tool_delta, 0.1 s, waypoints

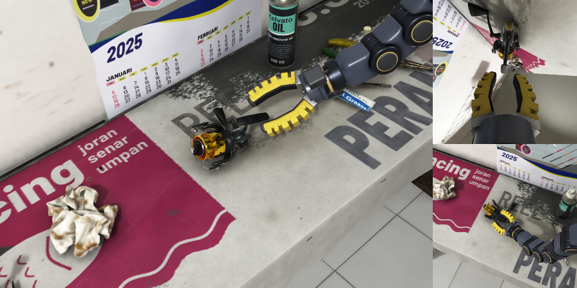R 43 468 514, -90 40 -18, 36 43 -83, 32. Camera 564, -4 72 69, 100 6 0

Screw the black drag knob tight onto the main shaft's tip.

R501500502499499500498
